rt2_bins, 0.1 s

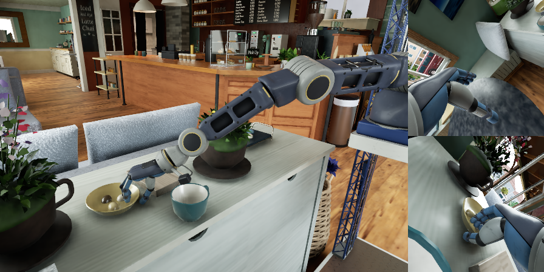R 910 -509 20, 24 -16 -96, 79 -53 29, 23, tips 12 21 105, 18 57 105, 3 57 105, -10 57 102. L 599 87 380, 0 0 -100, -100 0 0, 81, tips 13 10 103, 18 -89 104, 3 -89 105, -11 -90 102. Camera 1159 29 408, -63 -69 -35, -74 67 2

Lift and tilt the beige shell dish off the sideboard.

0 128 128 128 128 128 128 215 128 130 128 128 126 128 128 126 128 128 126 128 128 128 128 128 128 128 0 128 128 128 128 128 128 128 128 128 128 128 128
